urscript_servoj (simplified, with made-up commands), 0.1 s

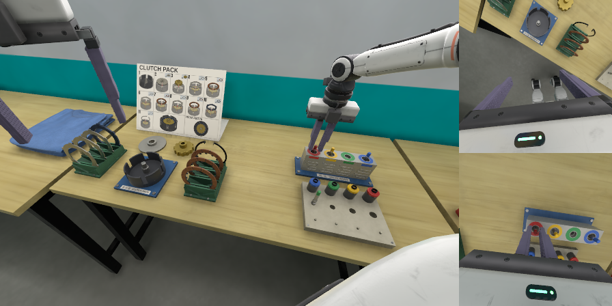R joints -43 126 12 78 126 -64 36, 465 -518 108, 1 0 -100, -62 -78 -1, 21. L joints 129 15 -108 68 -53 98 -130, 493 87 350, 0 0 -100, 0 -100 0, 128. Torso joints 320. Base. Camera 146 -36 516, 68 -32 -66, -43 -91 0
right: servoj([-0.7433, 2.1956, 0.2170, 1.3678, 2.2028, -1.1161, 0.6234])
right: rq_move(214)
left: servoj([2.2552, 0.2592, -1.8858, 1.1874, -0.9220, 1.7184, -2.2709])
left: rq_move(0)
set_torso([0.320])
set_base([0.000, 0.000, 0.0000])

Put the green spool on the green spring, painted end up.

right: servoj([-0.7154, 2.1953, 0.2121, 1.3744, 2.2005, -1.1362, 0.6271])
left: servoj([2.2560, 0.2606, -1.8857, 1.1897, -0.9219, 1.7179, -2.2701])
set_base([0.000, 0.000, -0.0003])
